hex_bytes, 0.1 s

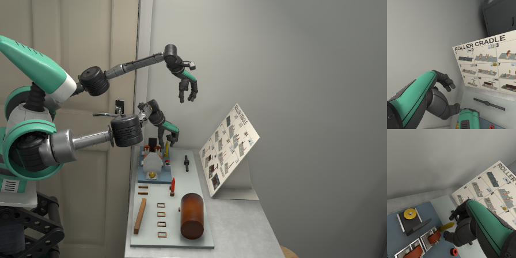R -44 708 1642, 4 100 2, 81 -4 58, 17, tips 14 24 125, 15 69 126, 6 43 72, -10 41 65, -22 39 59. L 21 484 1633, 0 100 0, -67 0 -74, 37, tips 15 -21 124, 24 -73 125, 6 -73 125, -10 -40 66, -22 -39 59. Base. Camera 1648, 4 35 93, 99 -10 0

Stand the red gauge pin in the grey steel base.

7FE8067DF800800800D1D8008008008008008008007FF80D8008008008008008008008008008008008009C7800800800800800800800800800800800800800800800800800800
